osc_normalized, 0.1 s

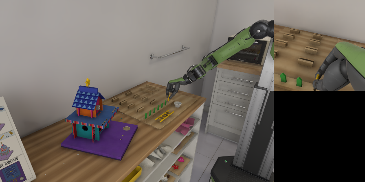R 447 -511 943, 41 -11 -91, -10 -99 7, 0, tips 15 37 124, 16 55 125, 6 44 69, -10 41 62. Base. Camera 1447 -15 1439, -74 -55 -39, -61 79 3

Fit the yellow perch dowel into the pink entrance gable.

[-0.004, -0.039, 0.039, -0.066, 0.040, 0.066, 1.00, 0.000, 0.000, 0.000, 0.000, 0.000, 0.000, 0.000, 0.000, 0.000, 0.000, 0.000, 0.000, 0.000, 0.000, 0.000]
